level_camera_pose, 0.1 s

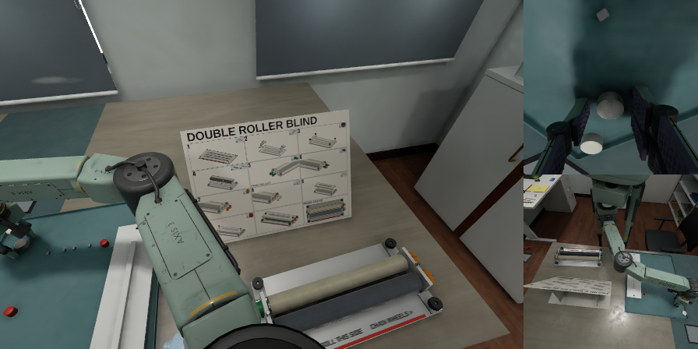R -617 568 332, -26 96 9, -33 0 -94, 42. Base. Head 2 45. Camera 1346, 0 70 71, 100 0 0
R346642333474596509467500406042 B500500500 E500500

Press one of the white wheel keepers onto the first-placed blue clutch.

E501500
